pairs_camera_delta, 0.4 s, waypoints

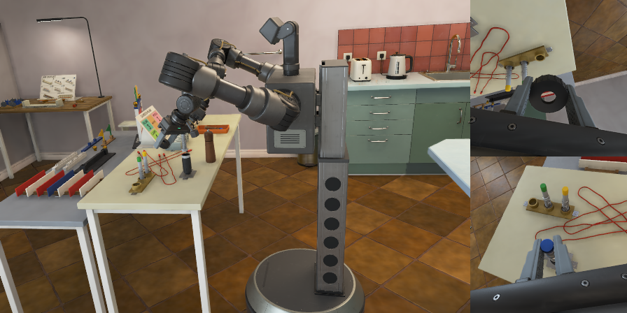R -230 -121 1672, -60 80 4, -35 -30 89, 16. L -279 -46 1474, -54 71 45, -58 6 -81, 47. Base. Camera 682, -6 -93 -35

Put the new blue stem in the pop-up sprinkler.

R: position x=+2 y=+10 z=+4 rotation rx=+0.1 ry=+0.1 rz=-0.2 grip=-16 | L: position x=-1 y=+0 z=-1 rotation rx=-0.2 ry=+0.0 rz=-0.5 grip=-10 | base forward=+0 left=+0 turn_left=+0.0
